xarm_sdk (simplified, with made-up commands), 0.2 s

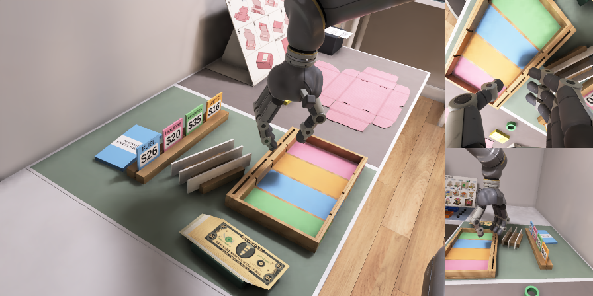R 512 -197 110, 0 0 -100, 84 54 0, 48, tips 0 -44 176, 30 27 178, 0 27 178, -30 27 178. Camera 330 522 602, 33 -73 -60, -87 -48 10
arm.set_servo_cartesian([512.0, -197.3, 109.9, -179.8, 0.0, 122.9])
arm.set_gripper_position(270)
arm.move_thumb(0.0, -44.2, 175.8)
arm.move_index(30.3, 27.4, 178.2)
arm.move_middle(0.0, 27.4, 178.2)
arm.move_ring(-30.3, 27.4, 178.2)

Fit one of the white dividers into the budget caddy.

arm.set_servo_cartesian([533.2, -186.7, 106.8, -179.8, 0.0, 115.4])
arm.set_gripper_position(157)
arm.move_thumb(0.0, -32.2, 175.8)
arm.move_index(30.3, 16.4, 178.2)
arm.move_middle(0.0, 16.4, 178.2)
arm.move_ring(-30.3, 16.4, 178.2)
